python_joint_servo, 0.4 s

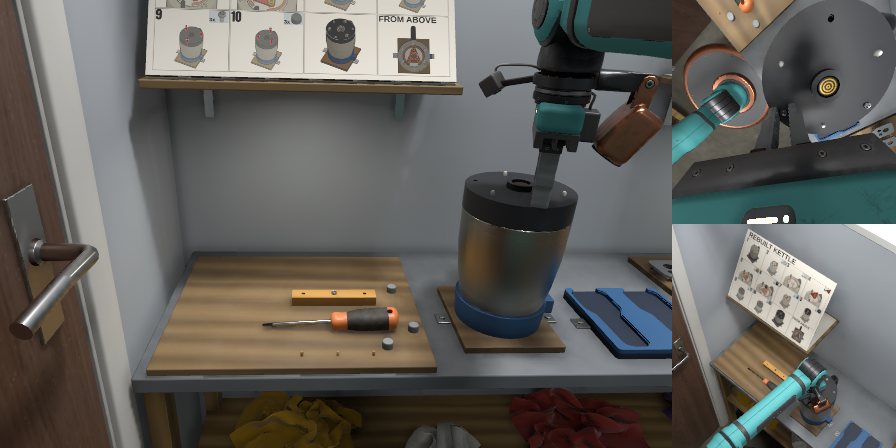R joints -11 -23 114 0 89 107, 413 68 238, 0 0 -100, 100 -10 0, 15. Base. Camera -226 185 451, 89 22 -41, 25 -97 3
arm.servo_j([-0.190, -0.400, 1.986, 0.000, 1.559, 1.859])
arm.gripper.move(0.015)
base.move(0.000, 0.000, 0.000)

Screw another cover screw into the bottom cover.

arm.servo_j([-0.189, -0.404, 1.988, 0.000, 1.553, 0.842])
